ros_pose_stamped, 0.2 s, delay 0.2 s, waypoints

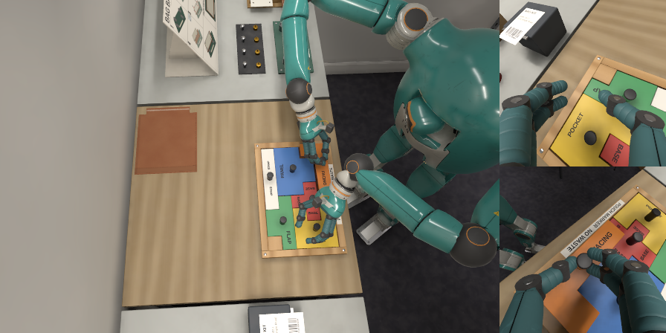R 406 -112 61, -2 67 -75, 94 27 21, 10, tips 0 -14 145, 12 14 147, -12 11 146. L 595 54 97, 69 16 -71, 0 -97 -22, 40, tips 0 29 146, 12 -28 147, -12 -28 147. Base. Camera 899 208 1158, -24 -35 -91, -84 54 2
right_pose: {position: {x: 0.4060, y: -0.1121, z: 0.0613}, orientation: {x: -0.534, y: -0.767, z: -0.285, w: 0.214}}
right_gripper: {position: 0.0096}
right_thumb: {thumb_x: 0.0000, thumb_y: -0.0140, thumb_z: 0.1452}
right_index: {index_x: 0.0115, index_y: 0.0138, index_z: 0.1467}
right_middle: {middle_x: -0.0115, middle_y: 0.0114, middle_z: 0.1463}
left_pose: {position: {x: 0.5947, y: 0.0541, z: 0.0974}, orientation: {x: -0.923, y: 0.042, z: -0.368, w: 0.104}}
left_gripper: {position: 0.0402}
left_thumb: {thumb_x: 0.0000, thumb_y: 0.0295, thumb_z: 0.1457}
left_index: {index_x: 0.0115, index_y: -0.0277, index_z: 0.1466}
left_middle: {middle_x: -0.0115, middle_y: -0.0279, middle_z: 0.1467}
base: {forward: 0.0000, left: 0.0000, turn_left: 0.000}

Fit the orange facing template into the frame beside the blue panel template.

right_pose: {position: {x: 0.4060, y: -0.1121, z: 0.0513}, orientation: {x: -0.532, y: -0.768, z: -0.285, w: 0.214}}
right_gripper: {position: 0.0000}
right_thumb: {thumb_x: 0.0000, thumb_y: 0.0046, thumb_z: 0.1363}
right_index: {index_x: 0.0115, index_y: -0.0019, index_z: 0.1406}
right_middle: {middle_x: -0.0115, middle_y: -0.0023, middle_z: 0.1403}
left_pose: {position: {x: 0.5946, y: 0.0539, z: 0.0974}, orientation: {x: -0.923, y: 0.042, z: -0.369, w: 0.104}}
left_gripper: {position: 0.0411}
left_thumb: {thumb_x: 0.0000, thumb_y: 0.0295, thumb_z: 0.1458}
left_index: {index_x: 0.0115, index_y: -0.0278, index_z: 0.1466}
left_middle: {middle_x: -0.0115, middle_y: -0.0284, middle_z: 0.1467}
base: {forward: 0.0006, left: 0.0002, turn_left: 0.000}
